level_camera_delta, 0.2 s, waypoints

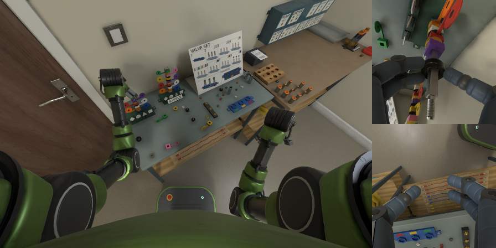R 390 636 285, 0 100 0, -92 0 -38, 38, tips 0 -28 145, 12 27 147, -12 27 147. L -308 611 539, 20 95 23, -77 0 64, 22, tips 0 20 129, 12 -20 131, -12 -19 131. Base. Head 0 60. Camera 1551, 0 87 50, 100 0 0

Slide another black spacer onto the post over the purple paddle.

R500500500500500500499t500500500i500500500m500500500 L502522501517500486485t500493497i500507497m500506497 B500500500
